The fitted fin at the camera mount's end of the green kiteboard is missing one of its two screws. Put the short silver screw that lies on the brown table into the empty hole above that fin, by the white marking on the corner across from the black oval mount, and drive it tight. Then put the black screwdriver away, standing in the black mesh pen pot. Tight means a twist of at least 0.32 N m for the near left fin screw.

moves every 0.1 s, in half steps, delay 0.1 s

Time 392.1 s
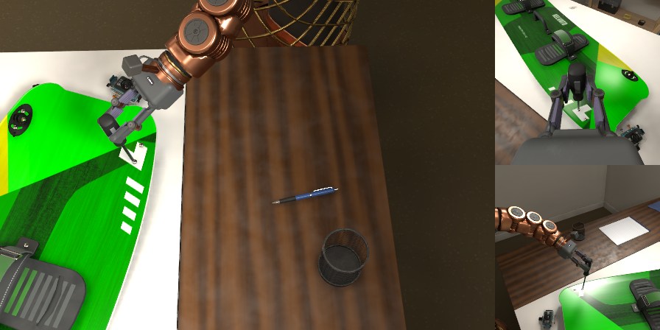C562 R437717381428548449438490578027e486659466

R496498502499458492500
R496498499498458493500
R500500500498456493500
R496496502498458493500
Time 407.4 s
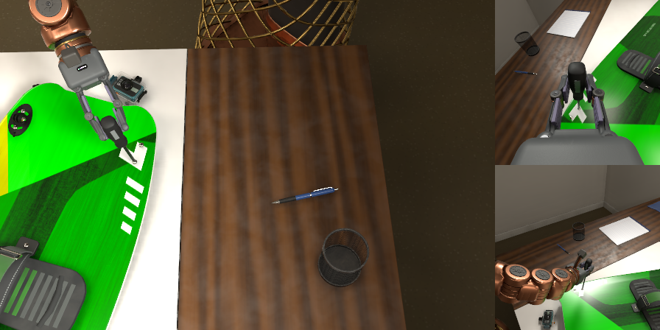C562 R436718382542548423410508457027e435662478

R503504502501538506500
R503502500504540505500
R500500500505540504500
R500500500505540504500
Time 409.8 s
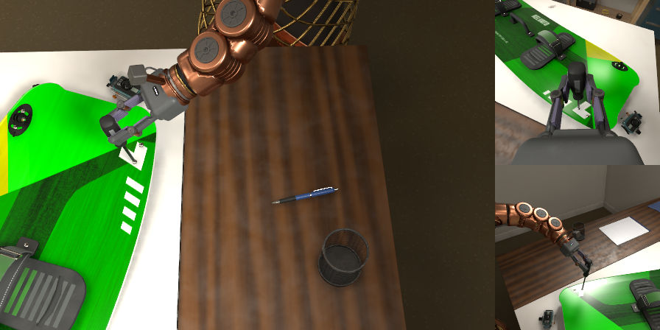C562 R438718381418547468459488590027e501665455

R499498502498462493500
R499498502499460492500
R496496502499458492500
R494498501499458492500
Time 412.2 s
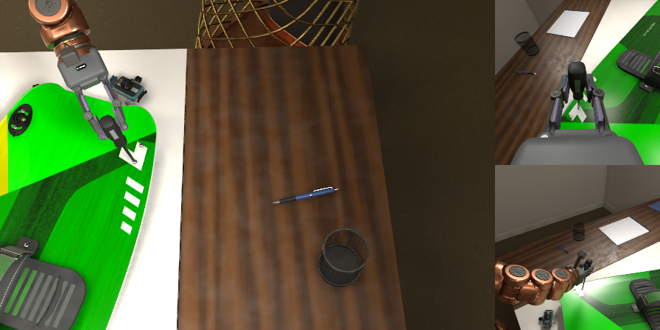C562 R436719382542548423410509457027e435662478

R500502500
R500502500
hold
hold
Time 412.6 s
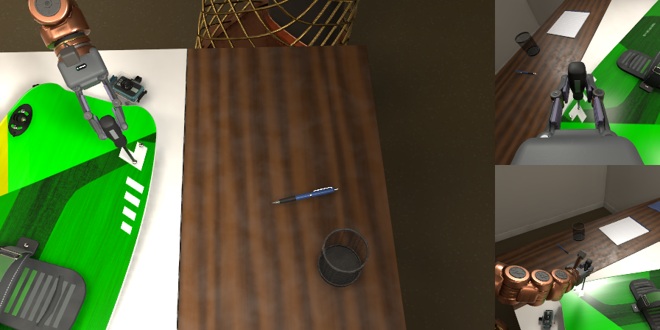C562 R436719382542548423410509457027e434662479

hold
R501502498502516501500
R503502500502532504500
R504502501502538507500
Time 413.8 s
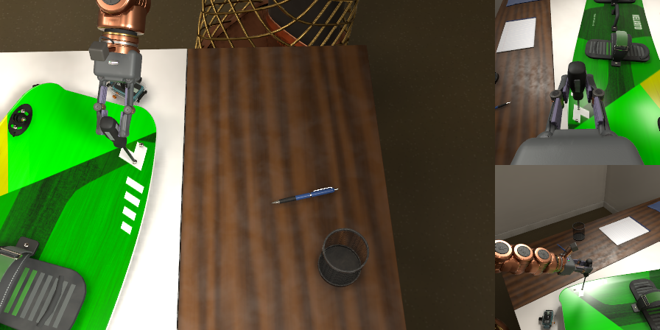C562 R437719382487551415401501516027e451656487

R502504501502542504500
R502504501502542504500
R501502498502542504500
R498500499502544504500
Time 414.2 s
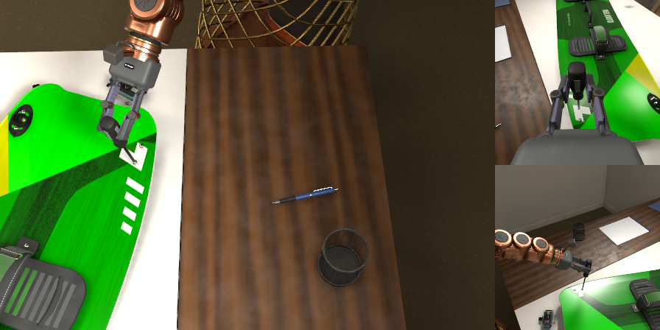C562 R437719382461551423410496543027e460660484

R498502499502544504500
R501502498501542506500
R501502498501542506500
R501498498501542506500e588494429
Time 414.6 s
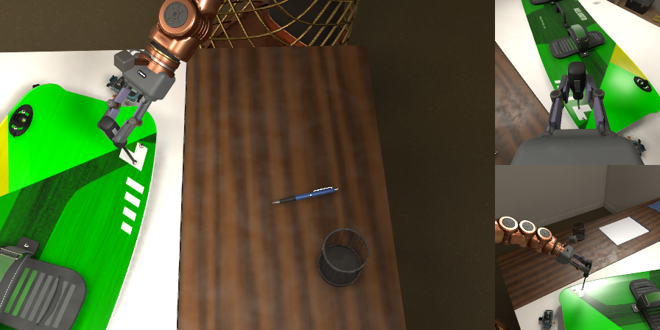C562 R437719382439551439426493567027e476661474

R500500500501542506500
R499504502501542506500
R503500500501538506500
R506494499500526503500
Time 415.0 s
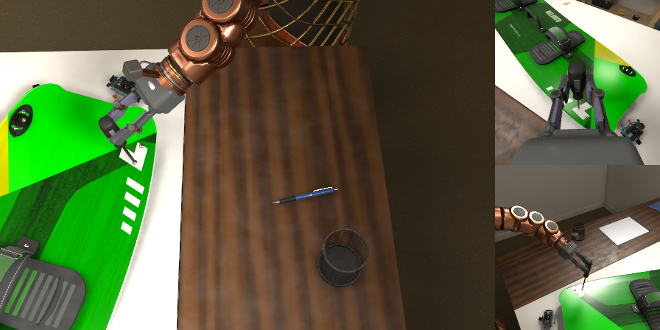C562 R437719381422549460449490586027e494663460

R504488498502508501500
R500490500498488499500
R496492502498474496500
R498498503499464494500
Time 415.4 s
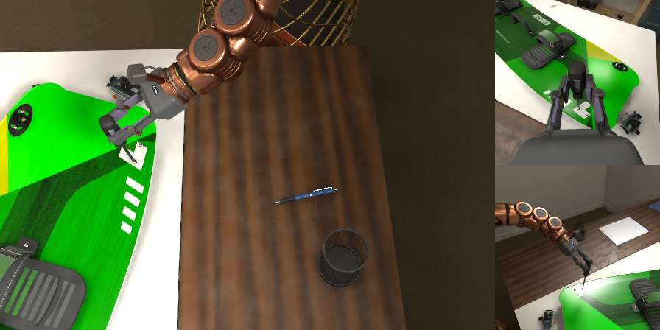C562 R438717381419547466456489589027e499664457

R500496500499460492500
R496498502499458492500
R497498500499456492500
R496496502499458492500
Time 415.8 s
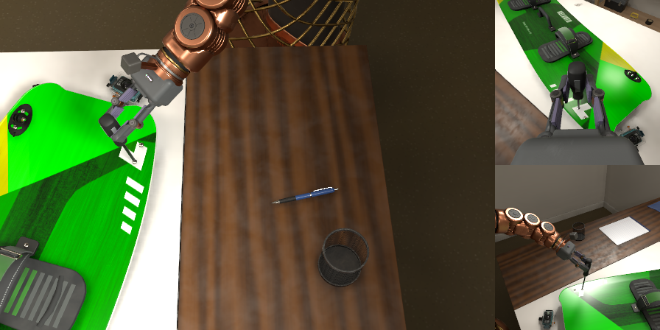C562 R438718382432550446434491574027e482658469

R497498500499458492500
R497498500498458493500
R496498502498458493500
R494498501498458493500
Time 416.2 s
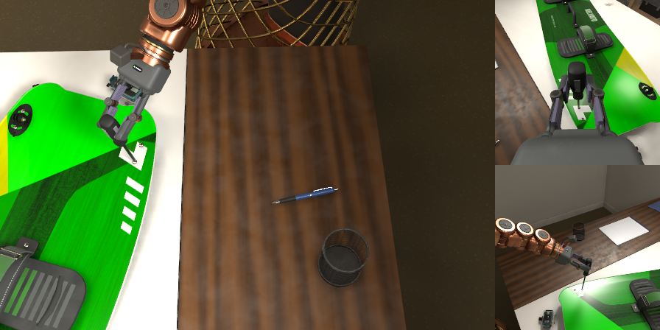C562 R438717382453552429415495552027e467656480

R494498501498458493500
R494498501496458495500
R494500501496456495500
R496500502498456493500
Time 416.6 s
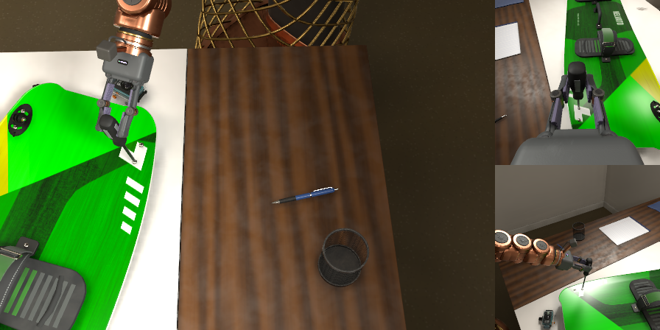C562 R437717382477552418404499526027e455654486

R496498502498458493500
R496500502498458493500
R496500502498458493500
R494496501496458492500
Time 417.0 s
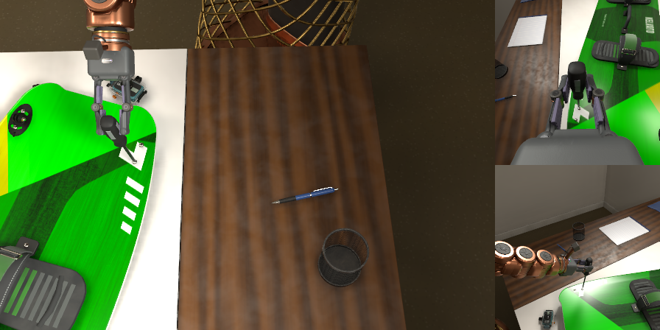C562 R437717381504552415400503497027e447652484

R496500502496458492500
R494502501495458494500
R496502502496460495500
R496508502498472496500
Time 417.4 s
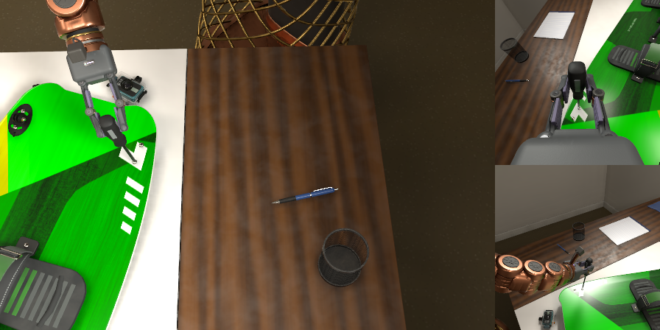C562 R436717382531550419405508468027e438657481

R500508503
R502508501498496499500
hold
R500502500
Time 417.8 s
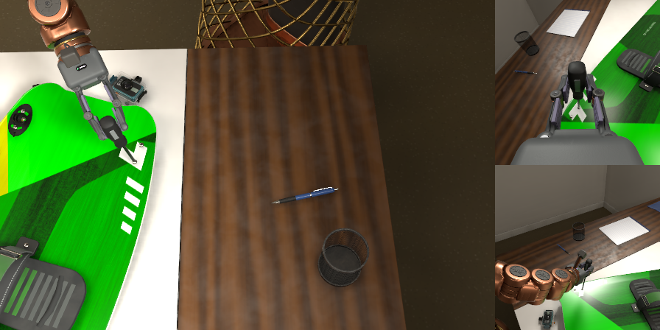C562 R436719382541549423410509457027e434661478

hold
hold
hold
R501502498502514501500
R503504500502530504500
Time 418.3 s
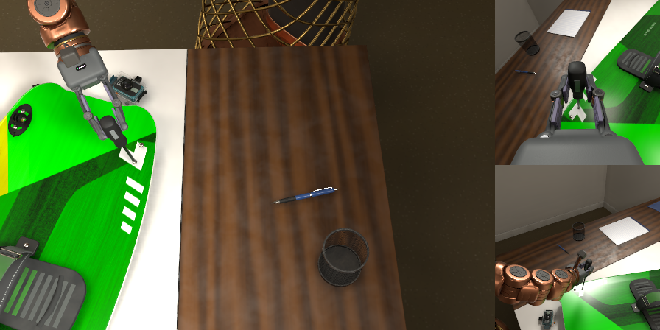C562 R436719382541549423410509458027e434661478

R504502501501536506500
R503502500502538504500
R502500501505538504500
R503502502505536504500
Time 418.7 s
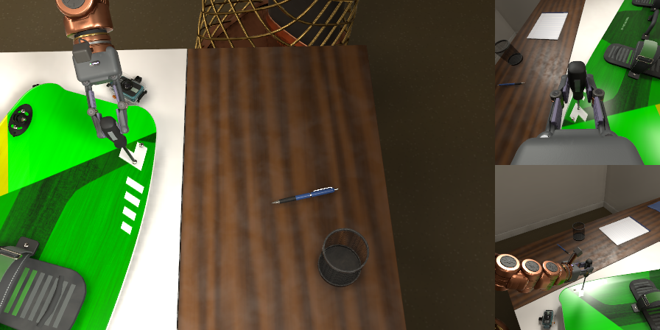C562 R436719382518550415402505482027e441656483

R502498501505538504500
R503504500505536504500
R503500500503524502500
hold
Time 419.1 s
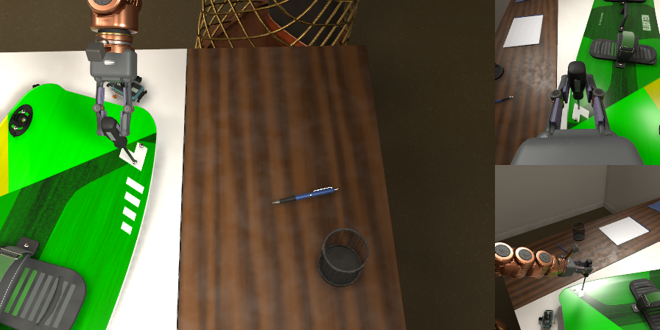C562 R437719382495552415400502507027e448654486

R499504502
hold
hold
hold
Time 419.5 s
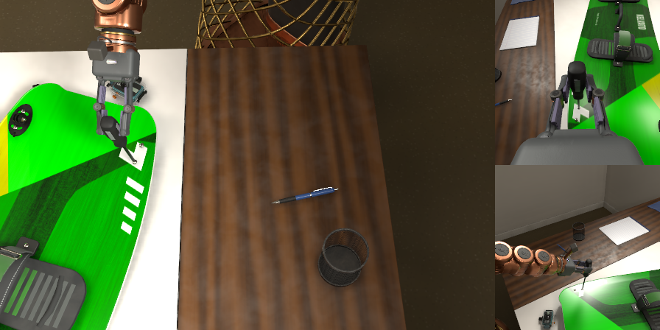C562 R437719382493552415400502509027e449654487

R500502500502514501500
R501502498503530502500
R503504500502538504500
R503504500502538504500
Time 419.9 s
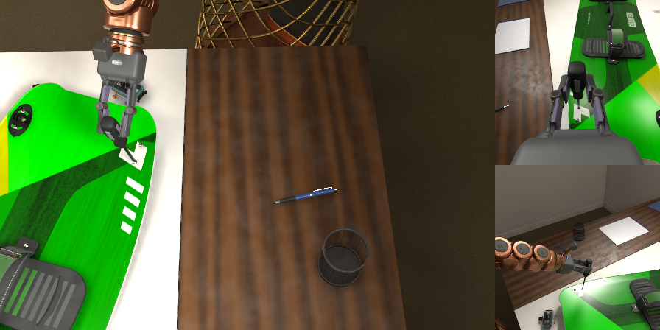C562 R437719382482552417402500521027e452655487

R502504501502538504500
R500504500503540502500
R500500500502540504500
R501500498502538504500
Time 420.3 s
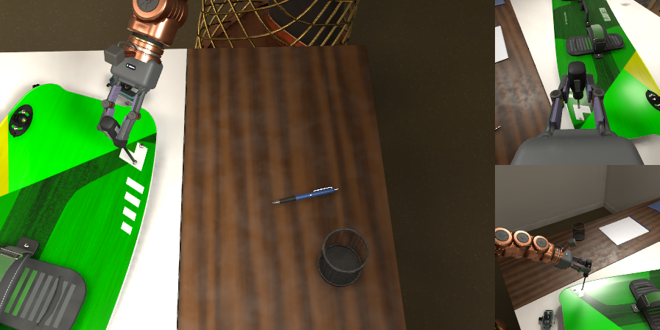C562 R437719382459552425411496546027e460660484

R501500498500524503500
R500500500e521476476
hold
hold
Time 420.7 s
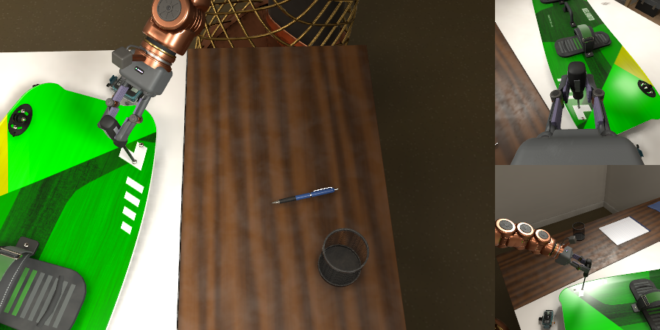C562 R438719382448552432419494558027e469659478

R497500500
hold
R499500502
R498502499500508500500
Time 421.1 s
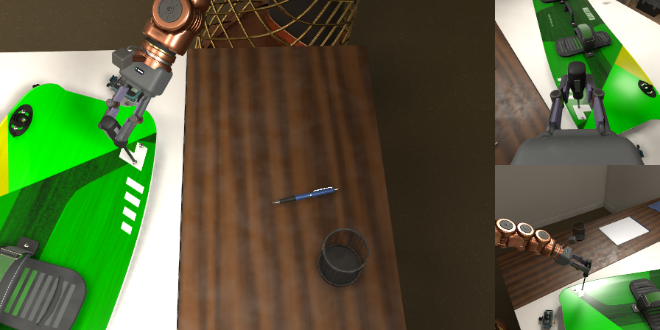C562 R438719382448552432419494558027e469658478

R498502499502522501500
R498502499500532503500
R501500498501536506500
R501500498501538506500
